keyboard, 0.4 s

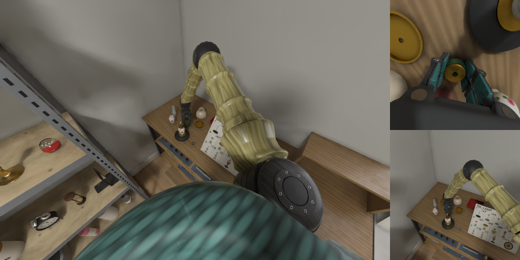R -76 857 808, 0 100 0, -99 0 -16, 38. Base. Head -39 50. Camera 878, 0 76 65, 100 0 0

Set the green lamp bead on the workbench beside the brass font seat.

> a1 z19
